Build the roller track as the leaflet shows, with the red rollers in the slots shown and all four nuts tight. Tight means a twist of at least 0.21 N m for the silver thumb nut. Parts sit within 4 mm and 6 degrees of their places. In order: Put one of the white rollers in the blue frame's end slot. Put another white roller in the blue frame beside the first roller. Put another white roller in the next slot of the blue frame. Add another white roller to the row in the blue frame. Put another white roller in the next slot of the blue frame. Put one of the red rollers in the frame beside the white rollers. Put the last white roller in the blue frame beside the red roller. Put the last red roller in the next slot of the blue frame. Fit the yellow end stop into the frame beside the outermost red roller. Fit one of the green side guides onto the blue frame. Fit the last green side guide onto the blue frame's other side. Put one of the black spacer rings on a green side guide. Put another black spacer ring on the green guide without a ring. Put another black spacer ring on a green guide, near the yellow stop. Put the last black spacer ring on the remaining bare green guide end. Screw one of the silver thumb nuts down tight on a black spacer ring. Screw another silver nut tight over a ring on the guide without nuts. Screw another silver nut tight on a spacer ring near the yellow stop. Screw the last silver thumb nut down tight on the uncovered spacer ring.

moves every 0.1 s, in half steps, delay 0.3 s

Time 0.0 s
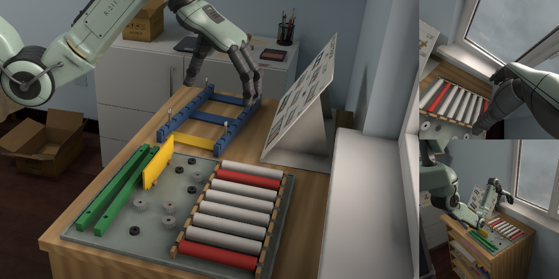C530 R506588456500600500590500457115t519487648i527625649m505626650r484626645e414588462

hold
B500500499
B500500495
B500500489
B500500483
B500500478
R499500497 B500500473
B500500469
B500500464
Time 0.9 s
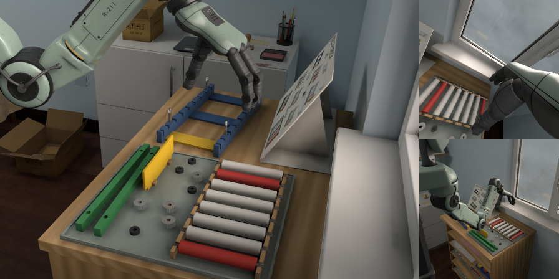C530 R506588450500600500588500453115t519487648i527625649m505626650r484626645e413588458

B500500460
R499500497 B500500455
B500500451
B500500448
B500500445
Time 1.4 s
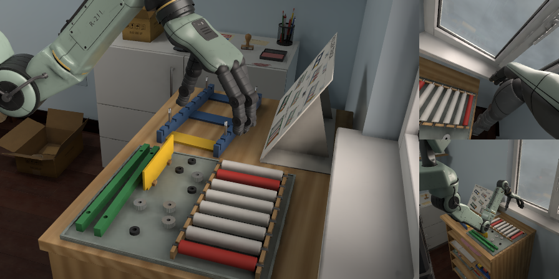C530 R502588425500600500581500441115t519487648i527625649m505626650r484626645e411588446

B500500442
B500500439
B500500436
B500500434
B500500433
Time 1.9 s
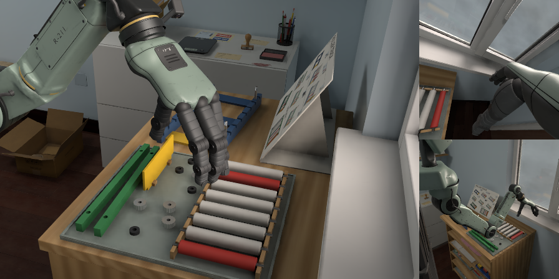C530 R487588385500600500565500424115t519487648i527625649m505626650r484626645e404588428

B500500433
B500500432
B500500431
R498498499 B500500432
B500500433
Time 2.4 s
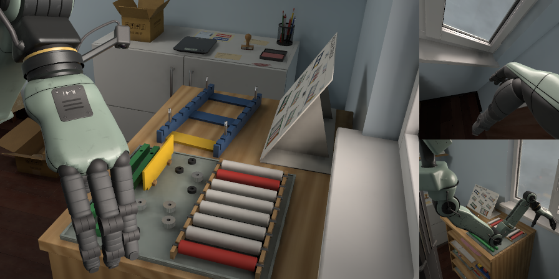C530 R463588351500600500546500411115t519487648i527625649m505626650r484626645e391588410

R500500500 B500500433
B500500434
B500500436
B500500439
B500500441
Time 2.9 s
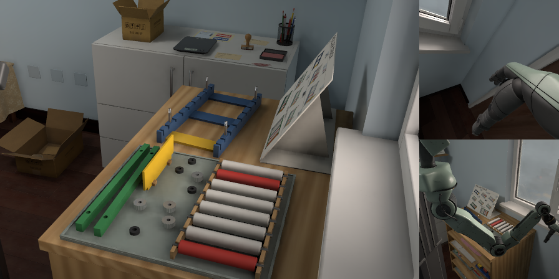C530 R424588317500600500518500402115t519487648i527625649m505626650r484626645e374588395

B500500444
B500500448
B500500451
B500500455
B500500459
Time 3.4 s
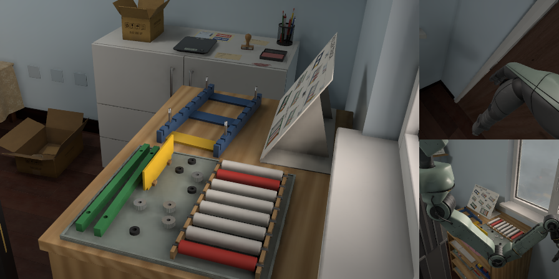C530 R391588300500600500498500400115t519487648i527625649m505626650r484626645e357588387

R502500501 B500500464
B500500468
B500500473
B500500478
R502500501 B500500483
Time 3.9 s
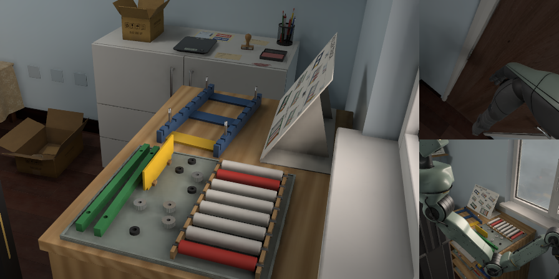C530 R364588292500600500482500402115t519487648i527625649m505626650r484626645e344588383

B500500488
R502498501 B500500494
B498500498
B493500500
B485500501
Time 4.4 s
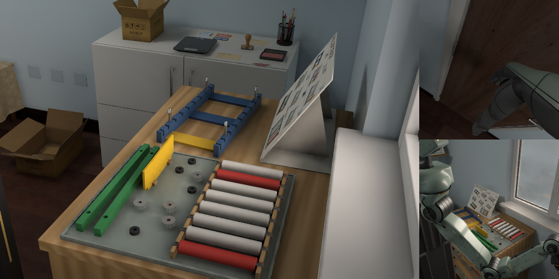C530 R352588290500600500475500403115t519487648i527625649m505626650r484626645e339588382

B476500501
B467500501
B460500501
B454500500
B449500500
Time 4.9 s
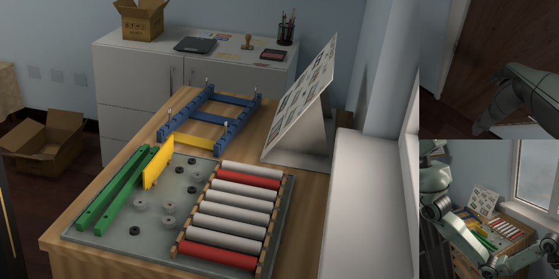C530 R354588298500600500475501403115t519487648i527625649m505626650r484626645e342588392

B445500501
B442500501
B440500500
B440500500
R500500500 B440500501
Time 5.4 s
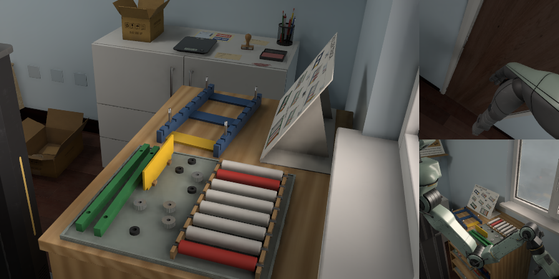C530 R361588325500600500475500403115t519487648i527625649m505626650r484626645e350588421

B443500501
B446500500
B451500500
B456500500
B463500501
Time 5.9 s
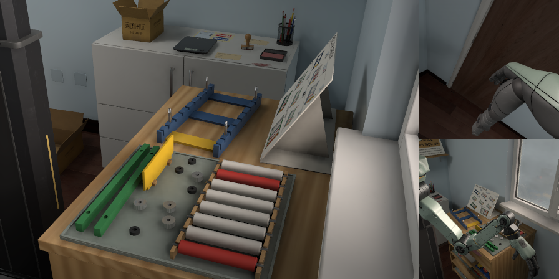C530 R370587357500600500475500403115t519487648i527625649m505626650r484626645e358588452

B470500501
B479500500
B487500500
hold
B500500503
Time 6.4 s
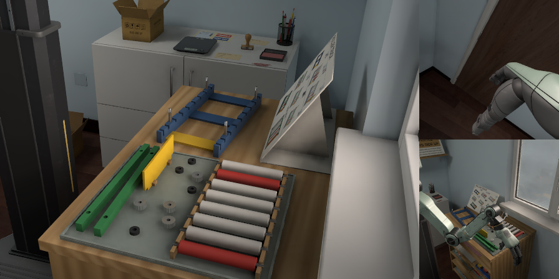C530 R375587378500600500475500403115t519487648i527625649m505626650r484626645e363588470

B501500508
B500500515
B500500521
R503498504 B500500526
R504500502 B500500531
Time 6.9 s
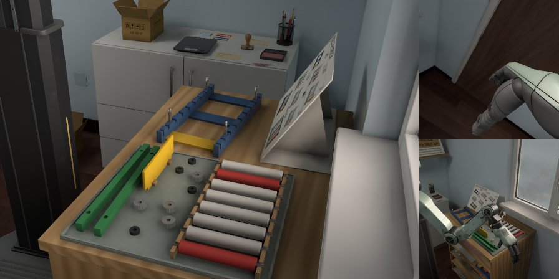C530 R378588380500600500477500403115t519487648i527625649m505626650r484626645e365588472

B500500536
B500500541
B500500546
B500500550
B500500554
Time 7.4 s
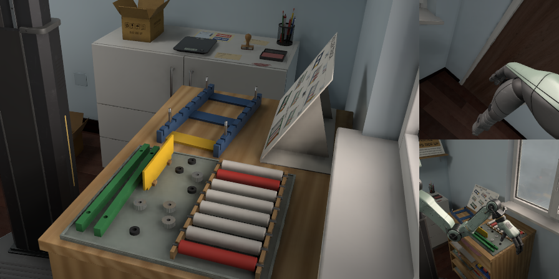C530 R399588385500600500488500401115t519487648i527625649m505626650r484626645e376588474

B500500557
R502500501 B500500560
B500500562
B500500564
B500500566
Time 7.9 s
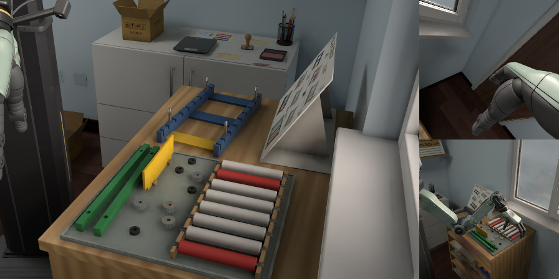C530 R434588398500600500509500400115t519487648i527625649m505626650r484626645e393588482

B500500568
B500500569
B500500569
B500500568
B500500567
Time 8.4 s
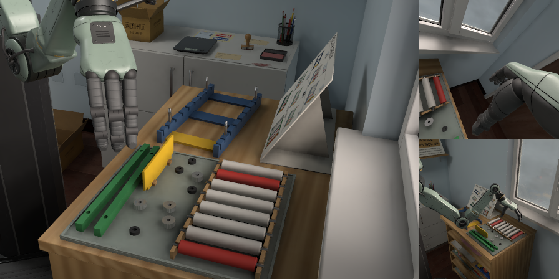C530 R475588428500600500537500407115t519487648i527625649m505626650r484626645e411588495

B500500566
B500500564
B500500561
B500500559
B500500556
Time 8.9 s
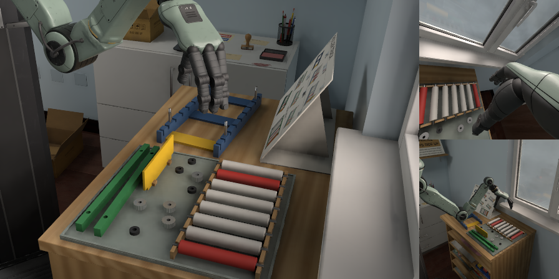C530 R502588461500600500557500418115t519487648i527625649m505626650r484626645e425588512

B500500553
B500500549
R499500497 B500500544
B500500539
B500500535
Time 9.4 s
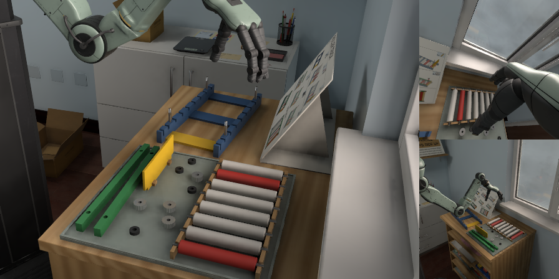C530 R520588499500600500575500434115t519487648i527625649m505626650r484626645e432588529

B500500530
B500500524
B500500519
R499500497 B500500513
B500500507
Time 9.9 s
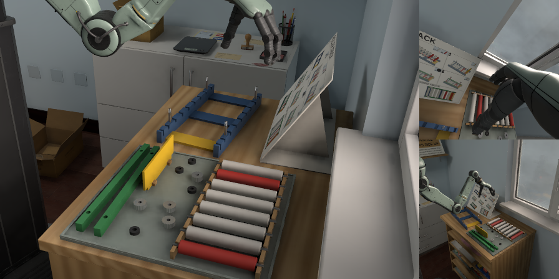C530 R526588519500600500582500443115t519487648i527625649m505626650r484626645e435588539

hold
hold
hold
Ri499500500m500496500
Ri497500500m500472496r500482501
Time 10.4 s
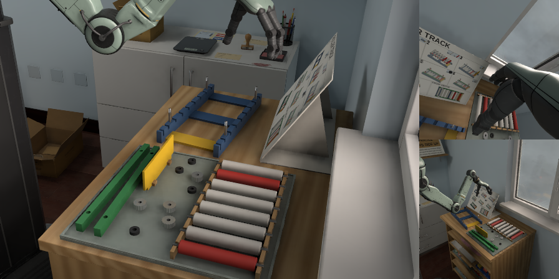C530 R527588525500600500584500446115t519487648i527625649m505626650r484626645e436588541

Ri494500500m501440475r500449490
Ri494500499m502439453r502427457
Rm502462450r503445438
Rm502486470r502477449
Rm501497490r501498476
Rm500498494r500501493
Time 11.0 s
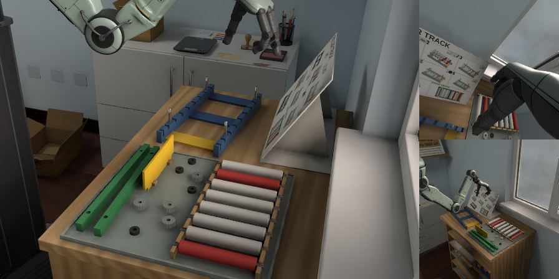C530 R527588525500600500584500446083t519487647i521621650m507557605r486551605e436588541

Rt500501500i499500500
R500506496501506498500t500504501i499497500r500500499
R500516491502512496500t500507501i500494500
R501526487503518495500t500509501i500491500
R501532483502522492500t500511500i500491499
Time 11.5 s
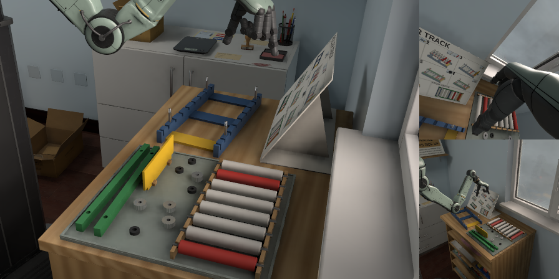C530 R527588525500600500584500446079t520488648i520619650m507552591r486549580e435588541

R500534480502524490500t500511500i500490500
R499536478502526490500t500511500i500490500
R501536478502528490500t500510500i500490500
R501538478502528490500t500511500i500489500
R501538478502528490500t500511500i500489500
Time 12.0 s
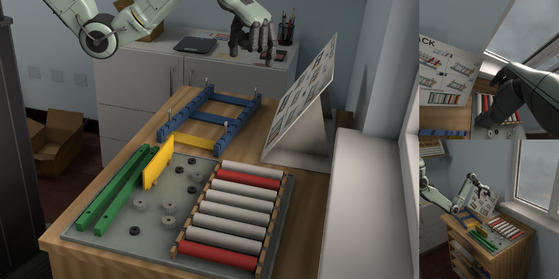C530 R528597519508600502570496428054t520505649i520603650m507552590r486548580e430593542

R501538478504528491500t500510500i500489500
R501536478502528490500t499510500i500489500
R501538478502528490500t500510500i500495500
R500538480502528490500t500510500i500495500
R499538478502528490500t500500499i500496499
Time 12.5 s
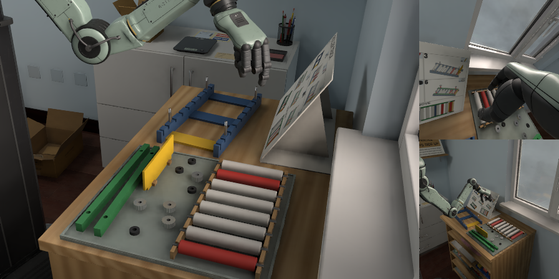C530 R528607513518598502547493412029t520521649i520586650m507552590r486548580e425596542

R501536478502526490500t501507498i502486497m500500497r500500498
R501538478502526490500t500501500i500498500m500501500r501500500
R500538480502528490500t500502501r500500501
R500540480504528491500t500501501r500500501
R500540480504528491500t501507499i501493499m500500499r500500499
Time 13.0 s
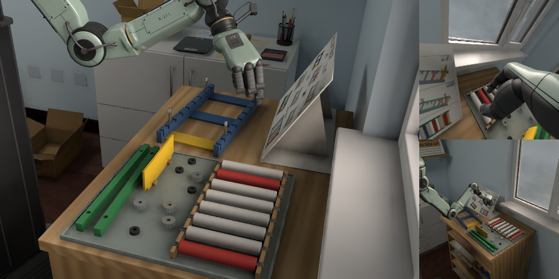C530 R529618507527596499521493403014t520531648i521575649m508552588r487548579e423598542

R501542478502528490500t500502500i499500500m500499500r500500499
R502544481502526490500i499502500r500500501
R502546481502526490500m500500501r500500501
R502550481502526490500i500502500
R501556483503524493500
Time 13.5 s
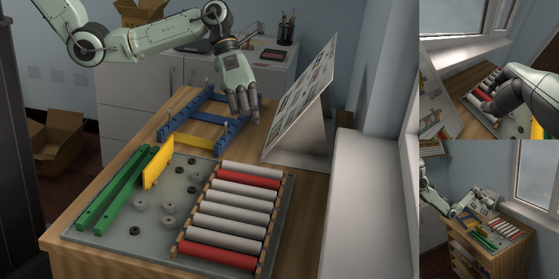C530 R530628502535594495497496400012t520534648i521577650m508552589r487548579e424597542

R501562485503522495500
R501566487503518495500
R501560494502510496500
R499546497
R497524501
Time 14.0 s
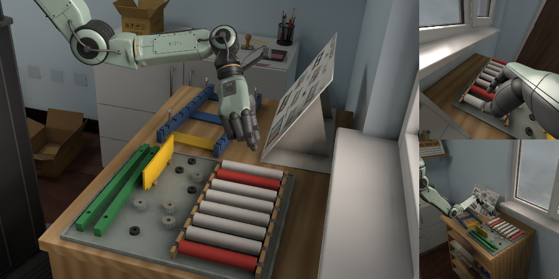C530 R531644497540591489474499404015t520532649i521580650m508552590r487548580e427595541

R497508501
hold
hold
R501506494
R499514488
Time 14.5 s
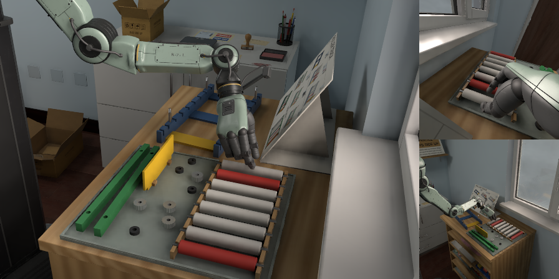C530 R531653496540591488471500404015t520532649i521580650m508552590r487548580e427595541

R499518493
R499520497
R500520500498500499500
R500518500
R499512502
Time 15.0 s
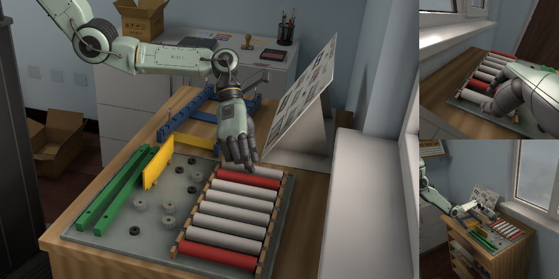C530 R531657495540591488471500404015t520532649i521580650m508552590r487548580e428594540

R498506499
Ri499502501
Rt500502500i499503501
R499504497i499502500
Rt500506499i500497499m500500499r500500499
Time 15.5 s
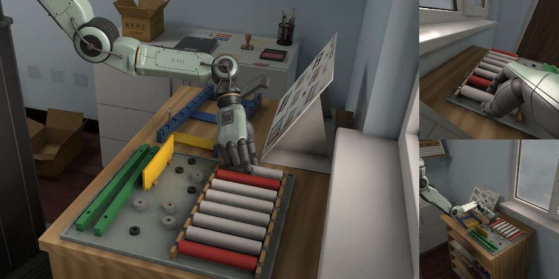C530 R531659495541590487471499404014t520532649i521578650m508552590r487548580e428594541

Rt500512497i501490497m500500496r500500496
Rt501519494i502484495
Rm500500496r500500496
Rt501518495i502484496m500500496r500500497
Rm500500496r500500497
